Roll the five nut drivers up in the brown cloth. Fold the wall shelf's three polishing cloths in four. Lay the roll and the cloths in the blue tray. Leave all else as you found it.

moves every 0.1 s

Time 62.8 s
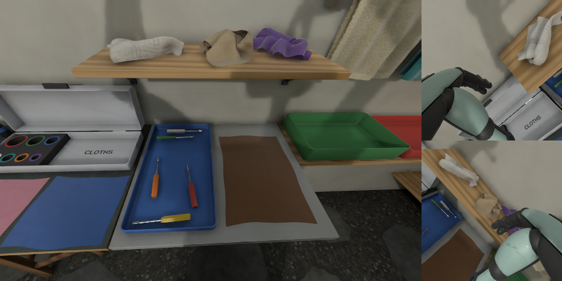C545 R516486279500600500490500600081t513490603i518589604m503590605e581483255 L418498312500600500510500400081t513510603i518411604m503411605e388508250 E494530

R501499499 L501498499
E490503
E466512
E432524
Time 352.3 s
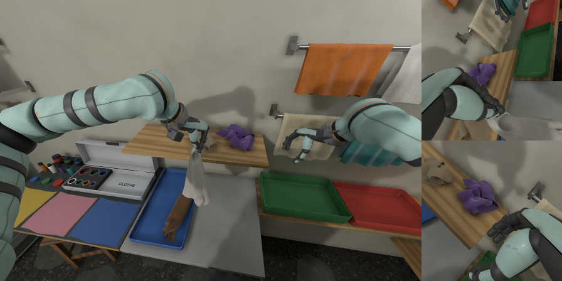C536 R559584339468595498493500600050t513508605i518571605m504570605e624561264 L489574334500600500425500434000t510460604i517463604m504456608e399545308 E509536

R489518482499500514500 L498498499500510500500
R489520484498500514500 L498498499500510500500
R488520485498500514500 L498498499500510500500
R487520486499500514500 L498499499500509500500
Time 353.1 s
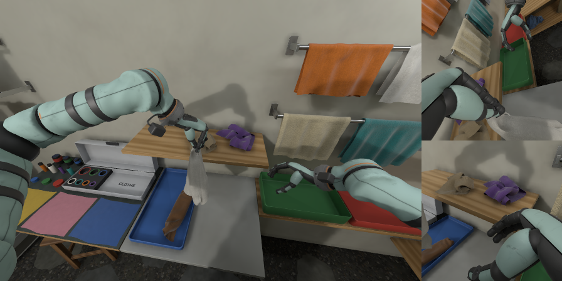C536 R547603327431573497495500600050t513508605i518571605m504570605e626581250 L488573335500600500408500460000t509460604i517463604m504456608e398550308 E509536

R484525489500501514500 L497499499500510500500
R483525490500501514500 L498499499500510500500
R483526490500502513500 L498498498500510500500
R482527491500502513500 L498498499500509500500
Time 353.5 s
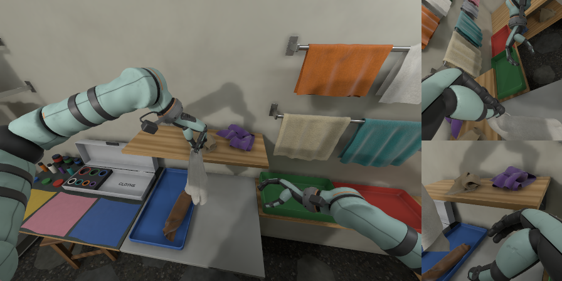C536 R539615323417556499498499600050t513508605i518571605m504570605e622596243 L487573335500600500403500474000t509460604i517463604m504456608e398552309 E509536

R482528492499502514500 L498499499500509501500
R483527494499501513500 L498498499501509501500
R485523496500501511500 L498498499501508500500
R488518497500501508500 L499499499500506500500
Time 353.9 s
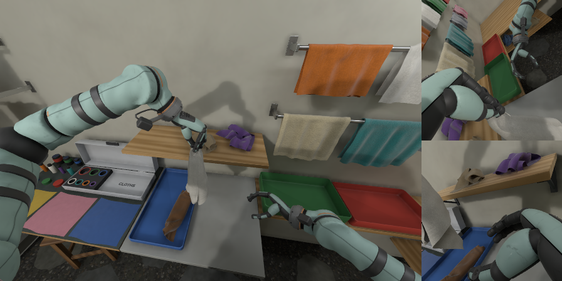C536 R531626321408539500500500600050t513508605i518571605m504570605e615608238 L486573335499600501401499488000t509460604i517463604m504456608e399553309 E509536

R491513497500501506500 L499498499500504500500
R495506498 L499498498500503500500
hold
R500499499
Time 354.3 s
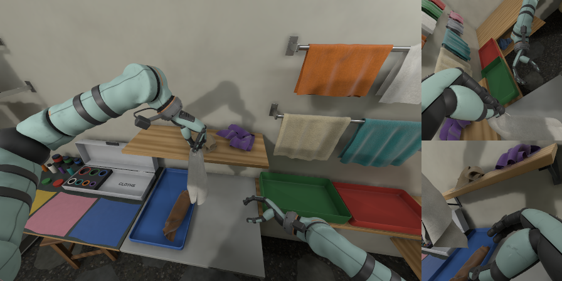C536 R529630320406534501501500600050t513508605i518571605m504570605e613611238 L486573335499600500400499492000t509460604i517463604m504456608e399554310 E509536

L500499499
hold
hold
hold
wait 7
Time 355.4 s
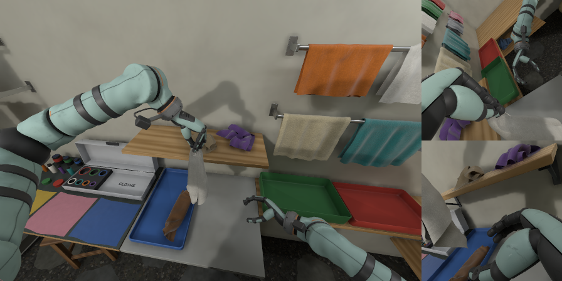C536 R529630320406534501501500600050t513508605i518571605m504570605e613611238 L486573335499600500400499492000t509460604i517463604m504456608e399554310 E509536

R499499499498500502500t500504500i500495500m500496500
R498499500496500504500t500505500m500495500 L499498498500501500500
R497499500494500505500i500495500m500495500 L499498498500503500500
R497499501492499506500t500501500i500499500m499500500 L499498499500504500500
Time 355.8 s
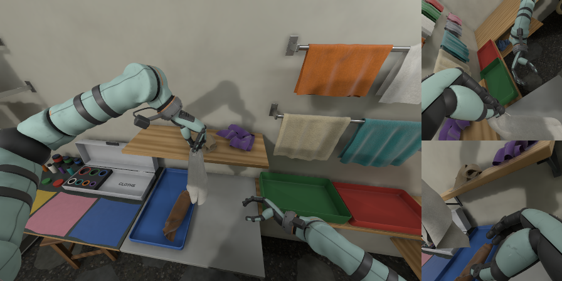C536 R528630321404528498500507600040t513512605i517566605m504565605e613611239 L486573335499600500400499495000t509460604i517463604m504456608e399554310 E509536

R497500501490499508500t500508499i500495500m500498500 L499498499500504500500
R496500501489499509500t500501500i500498500 L499498498500505499500
R495499501489499509500t500506499i500495499m500497499 L499498498500505499500
R495499501489499509500t500499500i500501500m500499500 L499498498500505500500
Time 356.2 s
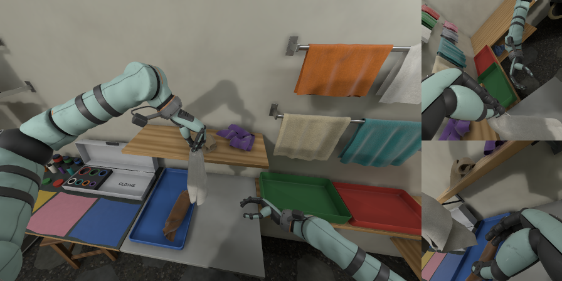C536 R526630322401514493496524597033t513517604i517562605m503563605e611612241 L485573334500600500400500502000t509460604i517463603m504456608e400555310 E509536

R496500501489499508500i500501500 L499498498500505500500
R496500501489500509500 L499498498500505500500
R495500501490500509500 L499498498500504500500
R496500501489499509500 L499498498500504500500
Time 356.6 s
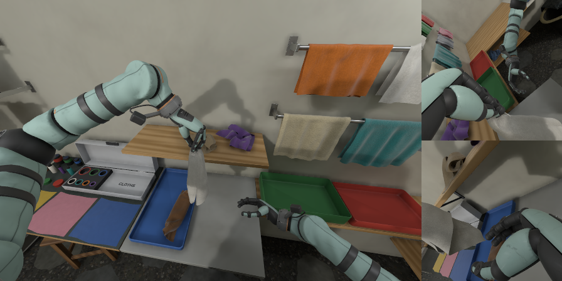C536 R524630322400499491491539592035t513515604i517563605m503564605e609614242 L485573334500600500400500509000t509460604i517463603m505456608e401555311 E509536

R496500501489499509500 L499498498500505500500
R495500501489499509500 L499498498500505500500
R495500500489499509500 L499498498500505500500
R496500500490499508500 L499497498500505500500
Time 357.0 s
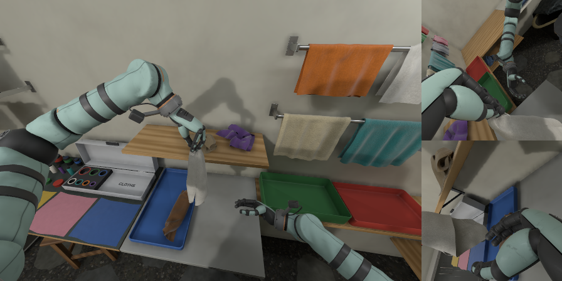C536 R523630323402483491483552583035t513515604i517563605m503564605e606616243 L485572334500600500401500517000t509460604i517463603m505456608e402555311 E509536

R496500501489499508500 L499497498500505500500
R495500501489499509500 L499498498500505500500
R495500500489500509500 L499498498500505500500
R495500500489500509500 L499498498500505500500
